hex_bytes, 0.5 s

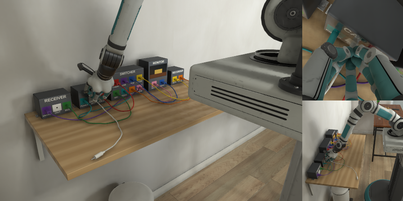R -236 359 925, -40 78 49, 89 19 42, 5, tips 0 -10 145, 9 -2 149, 1 7 147, -11 9 151, -15 -6 148. Base. Camera 1336, 0 38 93, 100 -1 0

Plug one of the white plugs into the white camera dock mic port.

7CF80F7EA800800800FFF8007C48118687E381783B8408157AF8498117C37ED818800800800
